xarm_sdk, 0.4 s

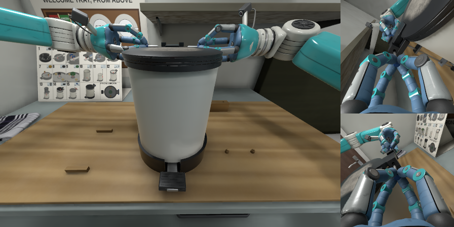R 537 -86 254, 11 99 -7, 25 -9 -96, 6, tips 0 -10 122, 10 0 123, 0 9 123, -10 0 122. L 536 72 255, -7 -99 -10, -96 9 -25, 5, tips 0 9 122, 10 0 122, 0 -10 122, -9 0 122. Base. Head 0 32. Camera 166 0 272, 85 0 -52, 0 -100 0
right.set_servo_cartesian([537.1, -85.9, 254.2, -93.9, -15.1, -5.4])
right.set_gripper_position(38)
right.move_thumb(0.0, -9.8, 121.9)
right.move_index(9.6, 0.0, 123.1)
right.move_middle(0.0, 9.3, 122.9)
right.move_ring(-9.5, 0.0, 122.1)
left.set_servo_cartesian([535.5, 71.7, 255.0, -112.4, -74.2, -162.2])
left.set_gripper_position(36)
left.move_thumb(0.0, 9.0, 122.0)
left.move_index(9.7, 0.0, 121.8)
left.move_middle(0.0, -9.7, 121.9)
left.move_ring(-8.9, 0.0, 122.5)
base.move(0.0, 0.0, 0.0)
head.move(0.0, 31.5)

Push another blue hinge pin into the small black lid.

right.set_servo_cartesian([537.0, -79.1, 254.5, -93.9, -15.2, -5.4])
right.set_gripper_position(0)
right.move_thumb(0.0, 3.5, 113.8)
right.move_index(-12.5, -1.0, 108.4)
right.move_middle(0.0, -12.8, 107.9)
right.move_ring(10.6, -1.0, 109.0)
left.set_servo_cartesian([535.9, 68.0, 254.3, -114.2, -74.0, -160.3])
left.set_gripper_position(0)
left.move_thumb(-0.5, -9.1, 109.9)
left.move_index(-18.3, 3.0, 99.8)
left.move_middle(-2.0, 18.2, 99.9)
left.move_ring(20.1, 3.0, 99.5)
